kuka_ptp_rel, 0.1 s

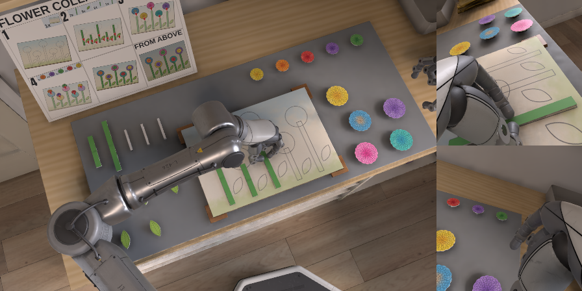R joints 62 99 -53 107 -83 53 -142, 568 -368 160, 2 28 -96, 100 -9 0, 40, tips 13 12 129, 16 89 130, 7 47 80, -11 44 72. L joints 73 49 -65 115 101 -56 2, 532 4 31, -28 -6 -96, -22 98 0, 0, tips 18 -38 123, 19 -60 124, 7 -47 75, -11 -44 67. Torso joints 572. Base. Camera 250 194 1089, 31 -7 -95, -24 -97 0

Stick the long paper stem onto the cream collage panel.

R: GRIP(40.2)
L: GRIP(1.2)
L: SET_thumb({thumb_x 0.0, thumb_y 1.0, thumb_z 0.0})
